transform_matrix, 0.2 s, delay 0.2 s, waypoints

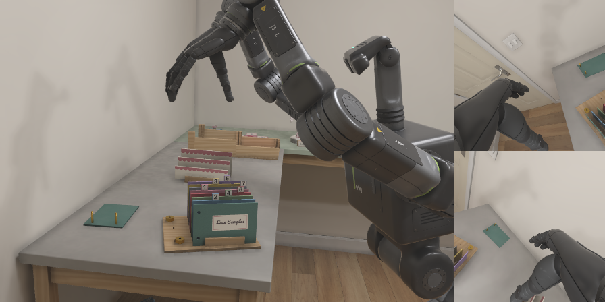R 527 -303 412, 0 0 -100, 100 0 0, 96, tips 15 -12 123, 21 106 124, 4 106 125, -13 107 122, -28 104 102. L 559 102 390, 1 0 -100, -100 0 -1, 96, tips 15 12 123, 21 -106 124, 4 -106 125, -13 -107 122, -28 -104 102. Base. Camera 633 942 477, -15 -96 -23, -99 15 4
right matrix: -0.002 1.000 0.004 0.527 1.000 0.002 0.002 -0.303 0.002 0.004 -1.000 0.412; gripper: 0.096; thumb: 0.015 -0.012 0.123; index: 0.021 0.106 0.124; middle: 0.004 0.106 0.125; ring: -0.013 0.107 0.122; little: -0.028 0.104 0.102
left matrix: 0.001 -1.000 0.008 0.559 -1.000 -0.001 -0.001 0.102 0.001 -0.008 -1.000 0.390; gripper: 0.096; thumb: 0.015 0.012 0.123; index: 0.021 -0.106 0.124; middle: 0.004 -0.106 0.125; ring: -0.013 -0.107 0.122; little: -0.028 -0.104 0.102
base: 0.000 0.000 0.000

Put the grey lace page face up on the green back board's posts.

right matrix: 0.000 1.000 -0.002 0.531 1.000 0.000 0.001 -0.304 0.001 -0.002 -1.000 0.411
left matrix: 0.001 -1.000 -0.002 0.563 -1.000 -0.001 0.001 0.103 -0.001 0.002 -1.000 0.389
